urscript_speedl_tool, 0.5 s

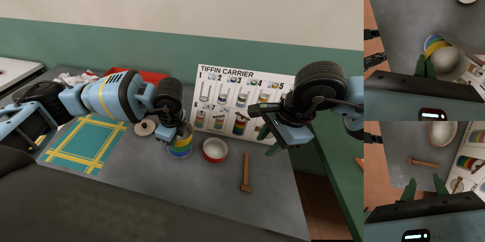R 249 365 214, 0 100 -1, -10 1 99, 44. L -32 430 264, 0 100 0, 41 0 91, 3. Base. Head 14 50. Camera 564, 0 77 64, 100 0 0

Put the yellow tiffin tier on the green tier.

speedl(in_tool([0.000, 0.000, 0.000, 0.00, 0.00, 0.00]), a=5) # right
rq_move(153) # right
speedl(in_tool([0.002, 0.014, 0.024, 0.00, 0.00, 0.00]), a=5) # left
rq_move(255) # left
set_base([0.000, 0.000, 0.000])
set_head([0.00, 0.00])
